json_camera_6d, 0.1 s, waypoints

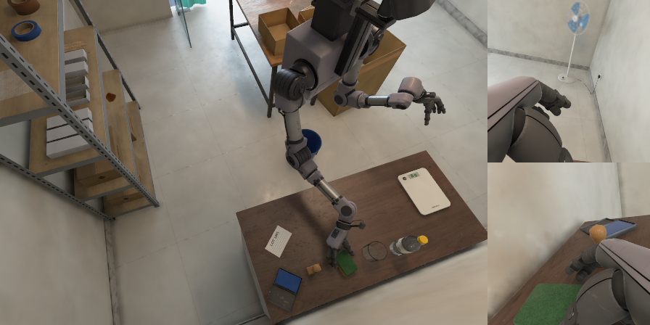R 441 428 1168, 35 91 22, -88 40 -26, 89, tips 15 -5 125, 25 99 126, 5 100 125, -11 40 66, -27 38 60. L 883 -211 1223, 40 84 35, -80 51 -31, 96, tips 15 12 123, 26 -105 124, 5 -106 125, -16 -106 122, -40 -102 103. Base. Camera 2093, -1 -45 -89
{"right": {"position": [0.441, 0.428, 1.168], "rotation": [0.321, 0.106, -0.941, -0.881, 0.399, -0.255], "gripper": 0.089, "thumb": [0.015, -0.005, 0.125], "index": [0.025, 0.099, 0.126], "middle": [0.005, 0.100, 0.125], "ring": [-0.011, 0.040, 0.066], "little": [-0.027, 0.038, 0.060]}, "left": {"position": [0.883, -0.211, 1.223], "rotation": [0.441, 0.161, -0.883, -0.802, 0.511, -0.308], "gripper": 0.096, "thumb": [0.015, 0.012, 0.123], "index": [0.026, -0.105, 0.124], "middle": [0.005, -0.106, 0.125], "ring": [-0.016, -0.106, 0.122], "little": [-0.040, -0.102, 0.103]}, "base": [0.000, 0.000, 0.000]}

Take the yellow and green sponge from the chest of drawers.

{"right": {"position": [0.443, 0.433, 1.172], "rotation": [0.321, 0.110, -0.941, -0.881, 0.399, -0.254], "gripper": 0.086, "thumb": [0.015, -0.004, 0.125], "index": [0.025, 0.097, 0.126], "middle": [0.005, 0.098, 0.125], "ring": [-0.011, 0.040, 0.067], "little": [-0.027, 0.037, 0.060]}, "left": {"position": [0.882, -0.211, 1.223], "rotation": [0.441, 0.161, -0.883, -0.803, 0.510, -0.308], "gripper": 0.096, "thumb": [0.015, 0.012, 0.123], "index": [0.026, -0.105, 0.124], "middle": [0.005, -0.106, 0.125], "ring": [-0.016, -0.106, 0.122], "little": [-0.040, -0.102, 0.103]}, "base": [0.000, 0.000, 0.000]}
